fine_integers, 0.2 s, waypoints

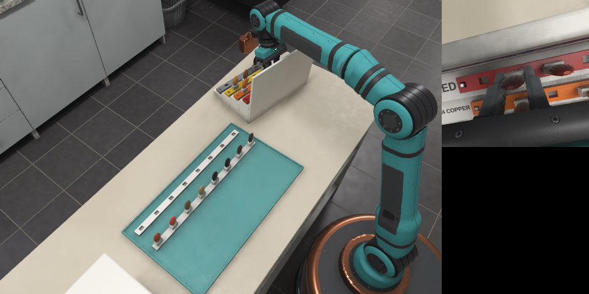R 739 -98 137, -35 2 -94, 6 100 0, 25. Base. Camera 150 753 1096, 42 -41 -81, -70 -72 0
73948,-9825,13727,-873,-27872,-118,2494,0,0,0

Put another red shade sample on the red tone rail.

73904,-9851,12992,-873,-27872,-123,1706,-3,20,-1
